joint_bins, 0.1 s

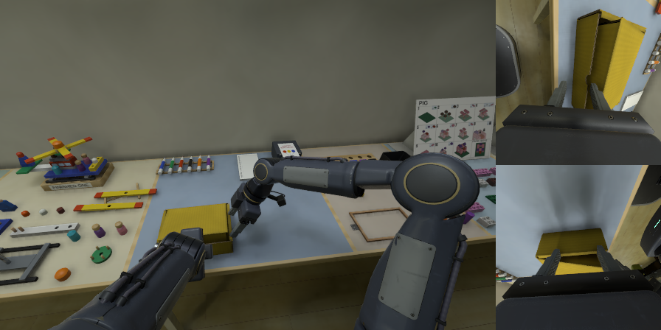R joints 7 35 34 97 -14 51 -60, 456 -10 76, -1 47 -88, -100 -2 0, 71. L joints -102 34 -79 133 3 21 -66, 370 92 71, 51 2 -86, 86 2 51, 46. Torso joints 347. Base. Camera 56 -11 614, 78 -9 -62, -11 -99 0

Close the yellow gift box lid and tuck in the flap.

128 128 128 128 128 128 128 165 118 125 119 124 125 139 129 107 128 128 128 128
